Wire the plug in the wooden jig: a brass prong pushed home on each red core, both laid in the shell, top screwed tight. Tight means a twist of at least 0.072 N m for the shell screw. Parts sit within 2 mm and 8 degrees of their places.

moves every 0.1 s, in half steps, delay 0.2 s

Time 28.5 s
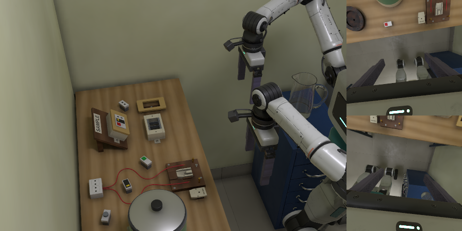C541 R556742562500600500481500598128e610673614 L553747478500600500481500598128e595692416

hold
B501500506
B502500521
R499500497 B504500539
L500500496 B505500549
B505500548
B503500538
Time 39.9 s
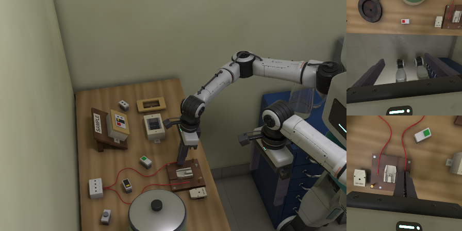C541 R497802535474596496481499598003e558736597 L557747459500600500465500594128e609692406

R513482505493500531500
R511486504495500532500
R509490503495500532500
R508494501492500533500
R510494502492500533500
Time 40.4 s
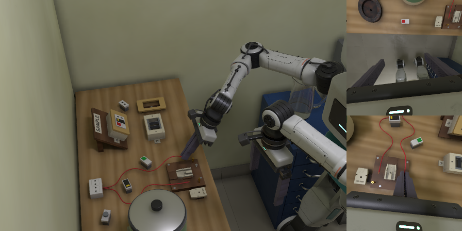C541 R500798536445583490481499598003e568736610 L557747459500600500465500594128e609692406

R509494503494500534500
R509494503494500534500
R509494503494500534500
R508494503494498534500
R508494503494500534500
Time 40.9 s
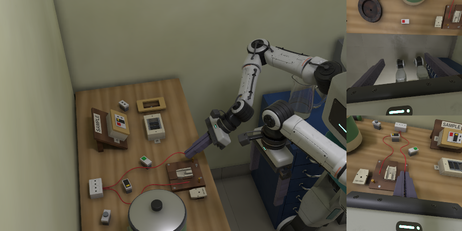C541 R503797537423562486481500598003e576738617 L557747459500600500465500594128e609692406

R509494503494500534500e508510503
R509494503494500534500e506516500
R508494503493500536500e507528498
R508496503494500534500e503532492
R508496501494500534500e500532489
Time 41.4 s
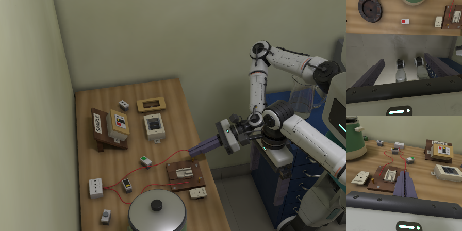C541 R506796538408534482481500598003e579743618 L557747459500600500465500594128e609692406

R506496502493500536500
R506500500492500533500
R504500500495500526500
R504502500498500518500
hold
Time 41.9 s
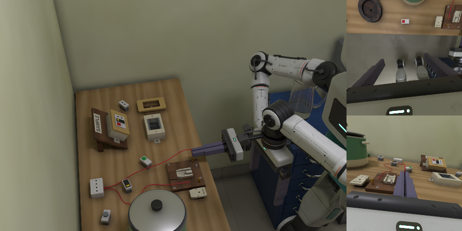C541 R508795538402504481481500598003e579753614 L557747459500600500465500594128e609692406

R500502500
hold
hold
hold
R500500500
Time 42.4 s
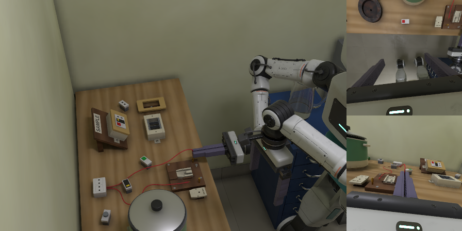C541 R508796538402500481481500598003e579754613 L557747459500600500465500594128e609692406

R500502500
R500504500
R500504500
R500506500
R500508500
R502508501
hold
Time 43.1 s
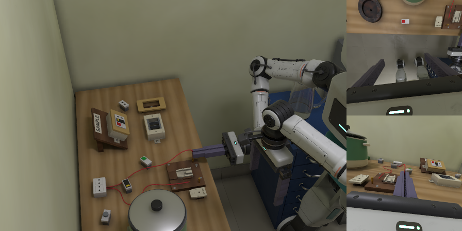C541 R508797538402500481481500598003e579755613 L557747459500600500465500594128e609692406

R500506500
hold
hold
hold
R500504500
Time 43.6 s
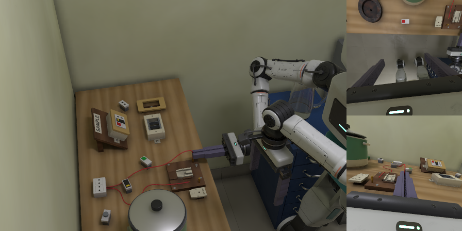C541 R508798538402500481481500598003e579755612 L557747459500600500465500594128e609692406

R500508500
R500512500
R500514500
R500510500
R500512500
hold
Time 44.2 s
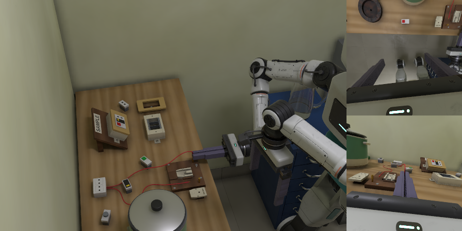C541 R508799538402499481481500598003e579756612 L557747459500600500465500594128e609692406

hold
R499508502
R499502502
R500490500
R500478500
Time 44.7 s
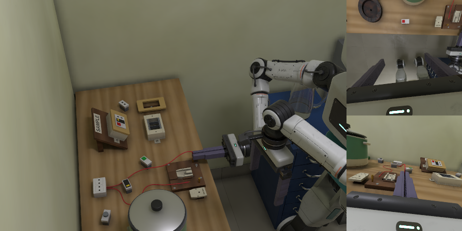C541 R508799538402499481481500598003e579756612 L557747459500600500465500594128e609692406

R496474499502500494500
R495480496502498488500
R490488492504496478500
R485494488507496470500
R486498486508496467500
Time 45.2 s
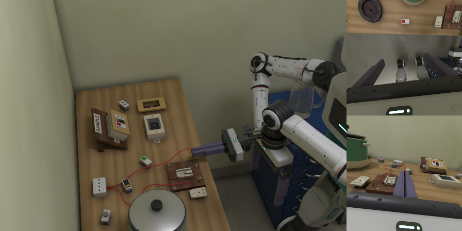C541 R506794537403514480480500598003e579750615 L557747459500600500465500594128e609692406

R486500486509496465500
R486500486509496465500
R488502485509496465500e485468499
R488504487509496465500
R488504487509496465500
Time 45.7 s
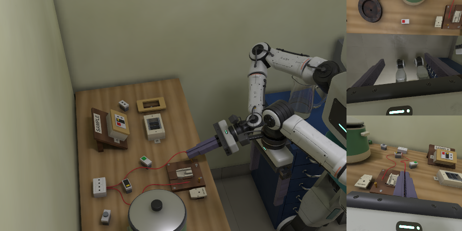C541 R503794533412543479476499597003e577741617 L557747459500600500465500594128e609692406

R492508486509494465500
R495512483511490466500
R495514483512488468500
R495514483512488468500
R495514483512490466500
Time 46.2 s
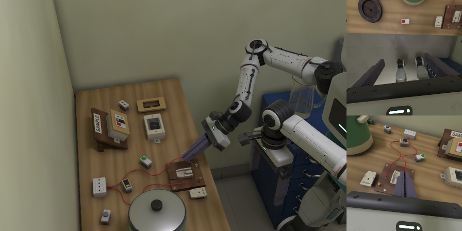C541 R500796529432570479468498595003e572736613 L557747459500600500465500594128e609692406

R497514484514490467500
R497514484514488469500
R497514484512490468500
R498514489510496472500e467490456
R500512494509504476500
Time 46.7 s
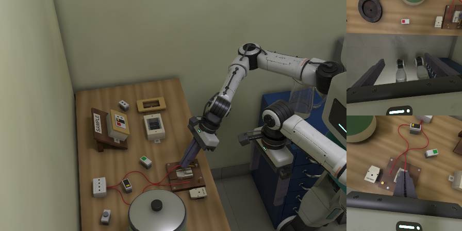C541 R499799524459590482458499591003e562735602 L557747459500600500465500594128e609692406

R499510502506518483500
R498510510504528489500
R498508510503526492500
R500504506502518494500
R500502504501510498500
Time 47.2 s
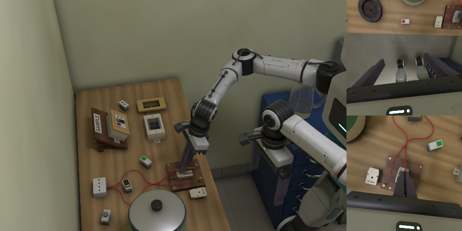C541 R498802525472596492473500596003e557734594 L557747459500600500465500594128e609692406

hold
R499500502500500500500
hold
hold
R501502498
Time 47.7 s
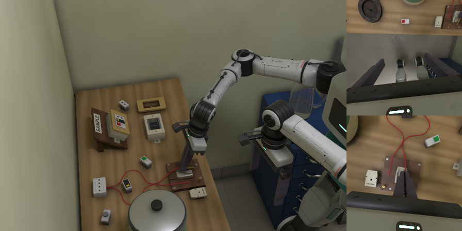C541 R498802526473596494477500597003e556734593 L557747459500600500465500594128e609692406

R501506498500502500500
R500508500
R500508500500502500500
R500506500500504500500
R500506500500502500510
R500504500500500500509
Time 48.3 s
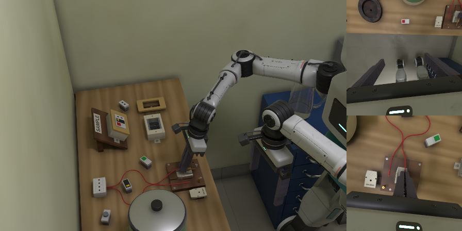C541 R498804525473596495480500598003e556735593 L557747459500600500465500594128e609692406

hold
R501502503
hold
hold
hold
